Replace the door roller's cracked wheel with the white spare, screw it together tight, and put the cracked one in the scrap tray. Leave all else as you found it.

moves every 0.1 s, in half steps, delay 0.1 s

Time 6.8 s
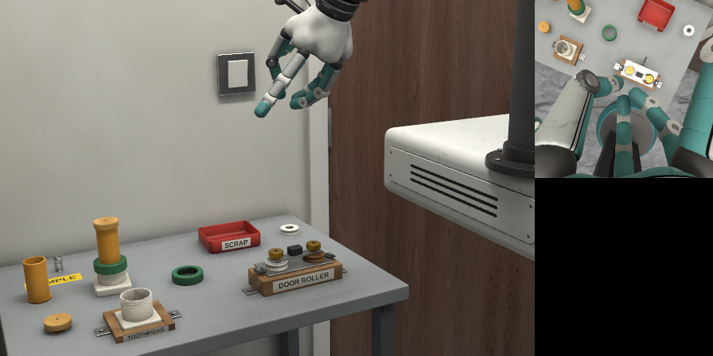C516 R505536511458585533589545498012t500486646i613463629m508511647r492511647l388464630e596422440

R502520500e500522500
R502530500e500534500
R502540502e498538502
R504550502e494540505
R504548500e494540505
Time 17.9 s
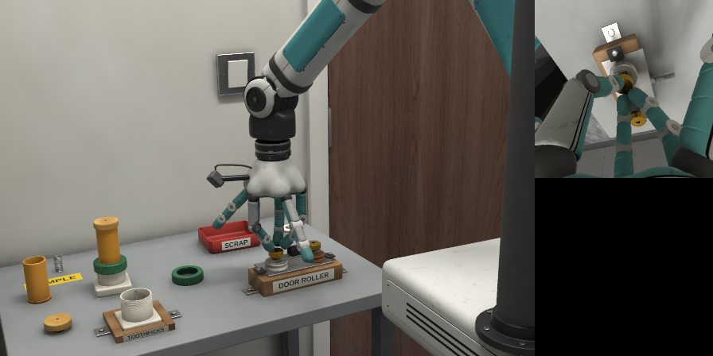C516 R498601522500600500580500560012t500486646i613463629m508511646r492511647l388464630e559474470

R502498498500604500500
R502498500500604500500
R502498500502602500500
R504504498502572500500
R504510498
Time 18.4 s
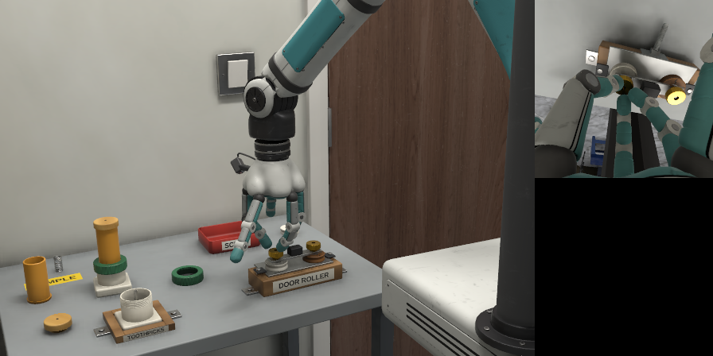C516 R498601522500600500594500466012t500486646i613463629m508511646r492511647l388464630e559475470

R502510500500474500500
R500510502500426500500r499501501
R500508502500400500500
R502508502500394500500r499503502
R502508502500394502500
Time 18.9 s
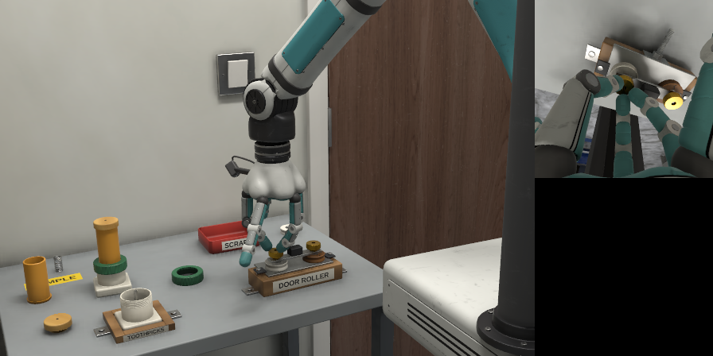C516 R498601521500600500600500498011t500486646i613463629m508512647r492509645l388464630e558475471

R502508500500394502500m501500500r499504502
R502508500500392500500r499504503
R500508500500392500500r499505503
R502508500500394500500
R502508500498394500500r499506504
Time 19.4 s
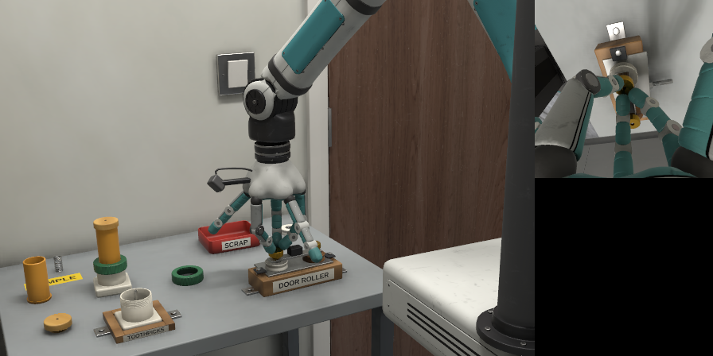C516 R498601522500600500556500583011t500486646i613463629m508511646r492509645l388464630e558475471

R502508500498394500500
R502508500500394502500t500501501r499507504
R502508498500394502500r498508504
R502508498498394500500r498509504
R502510500498392498500r498509504
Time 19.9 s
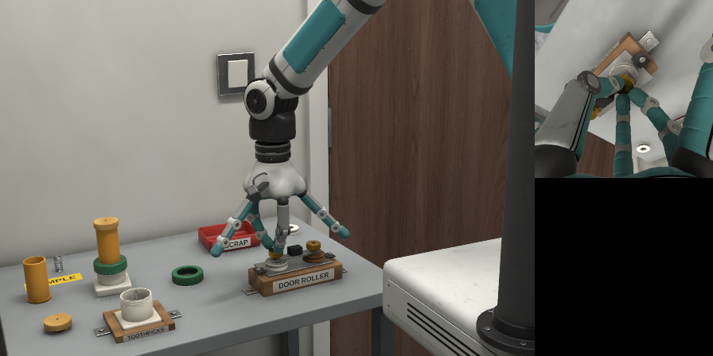C516 R498601522500600501462499592010t500487647i613463629m508511646r492509646l388464630e559475471

R502510500500392500500t500499500
R502510500500394500500r497509505
R502510500498394500500r497510505
R504510500498394500500t500499500
R504510500500394500500t500499500r496511505
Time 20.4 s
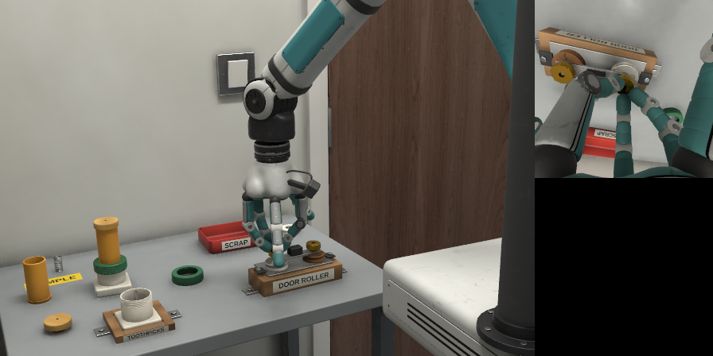C516 R498601522500600500402500518010t500487647i613463629m509511647r493509645l388464630e559475471

R504510498500394500500
R504510498500394498500t500498501m499499500r495512506
R504508498500394498500
R504510498500392498500t500499500r494512506
R504510500500394498500
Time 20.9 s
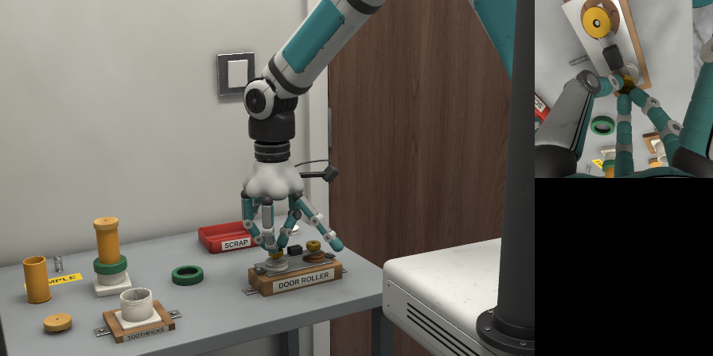C516 R497601522500600500431500427012t500485647i613463629m509512647r494510646l388464630e559475471

R504510500500394498500t500501500m499498499r494512506
R504510500500394500500t500501500r493512506
R504510500500394500500m499497499r493512506
R506510499500394500500m499496499
R504508500500410498500m499496498r493512506
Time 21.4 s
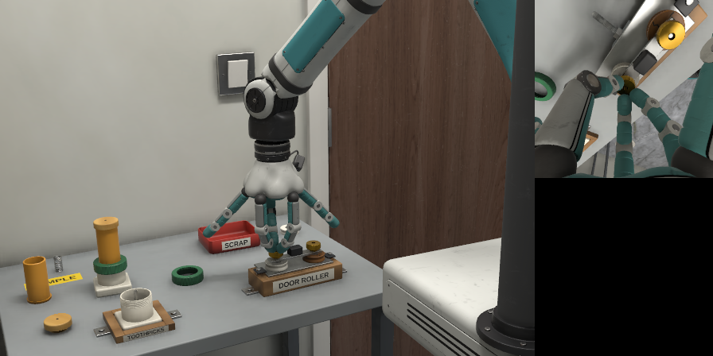C516 R497601522499600500523500403012t500486647i613463629m508513647r493511646l388464630e559475471

R504500500500450498500m499495498
R504496500
R504496498r494512505
Rm500501500r501497499
Rr504491496
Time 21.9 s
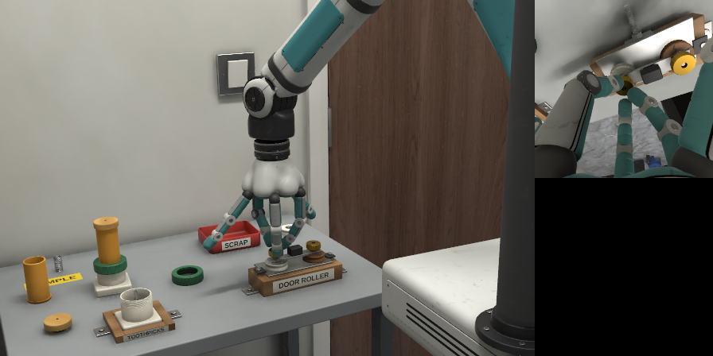C516 R498601522500600499560499420018t500486647i613463629m507509646r487521652l388464630e559475471

Rm501502501r505490495
R504498500500514502500
R504498500502556500500
R502498500502590500500
R500500498500602500500
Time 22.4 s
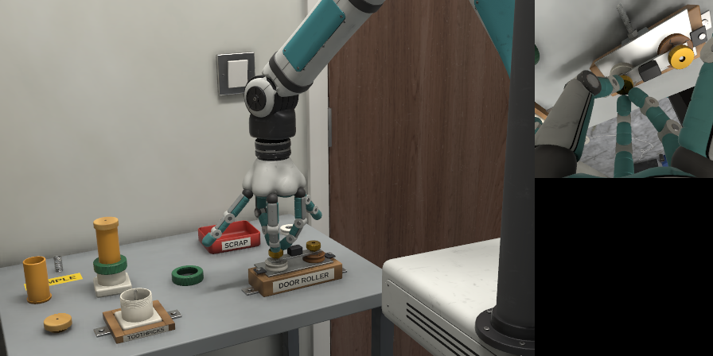C516 R498600522500600500544500410012t500486647i613463629m508511647r491512647l388464630e559474470

R502500498500604500500
R504498500500604500500
R504498500500604500500
R502498500500604500500
R502498498500604500500
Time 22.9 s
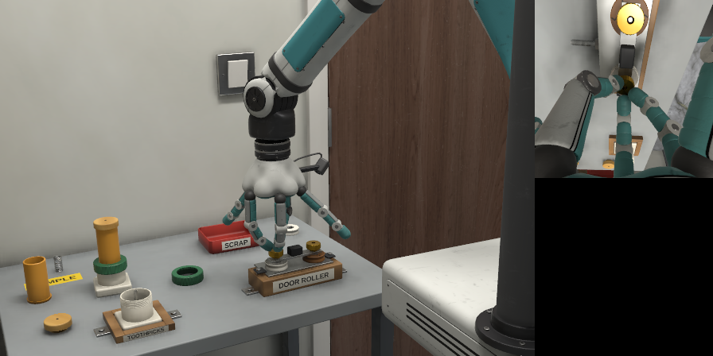C516 R498601522500600500449500414012t500486647i613463629m508511647r492512647l388464630e559474470

R502498498500604500500
R502498498500602500500
R502498500500602500500
R502498500502604500500
R504498500502604500500
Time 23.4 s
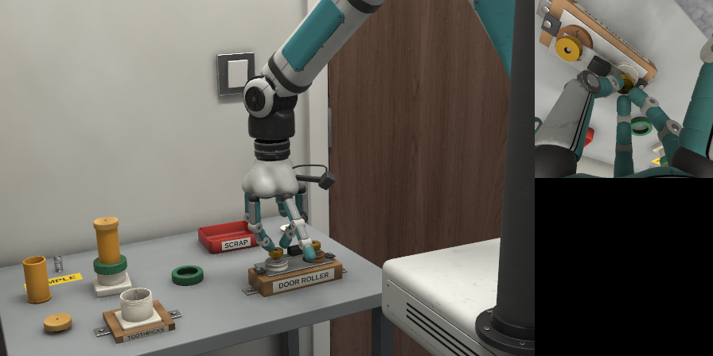C516 R498601522500600500400500495012t500486647i613463629m508511647r492512647l388464630e559475470

R504498498500604500500
R502498500500604502500
R502498500500604502500
R502498498500604500500
R502498498500604500500
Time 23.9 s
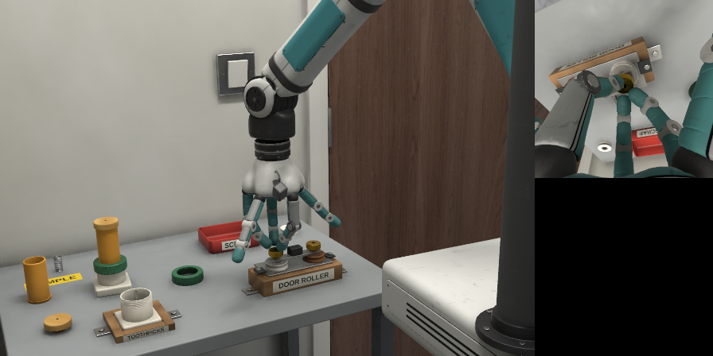C516 R498600522500600500442500581012t500486647i613463629m508511647r492512647l388464630e559474470

R502498500500602500500
R504498500500602500500
R504498500500604500500
R502498498500604500500
R502498498500604500500
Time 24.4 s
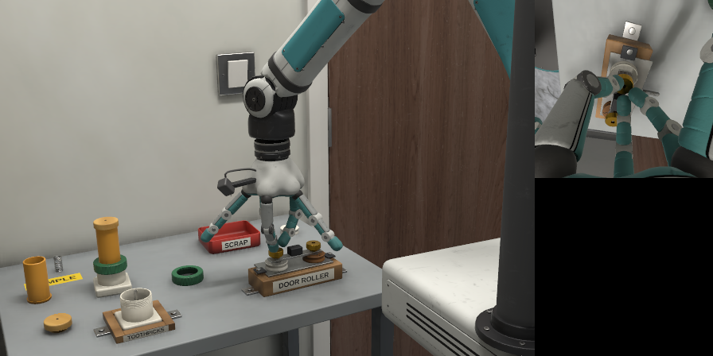C516 R498600522500600500536500593012t500486647i613463629m508511647r492512647l388464630e559474470

R502498498500604500500
R504498500502604500500
R504498500502604500500
R502498498500602502500
R502498498500602502500
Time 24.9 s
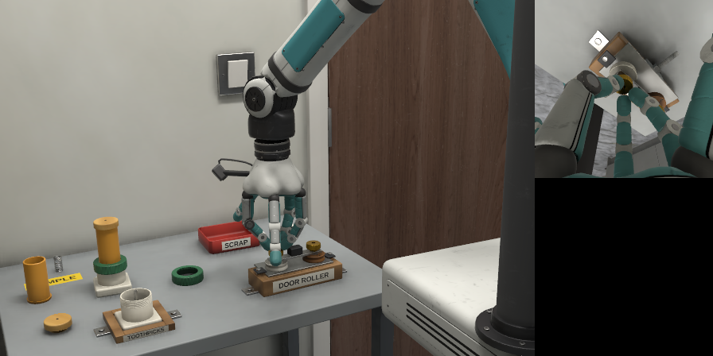C516 R498601522501600500598500520012t500486647i613463629m508511647r492512647l388464630e559474470

R502500500500600500500
R502504500500564500500
R502510500500518500500
R502510498500464500500m500501500
R502510500500418500500
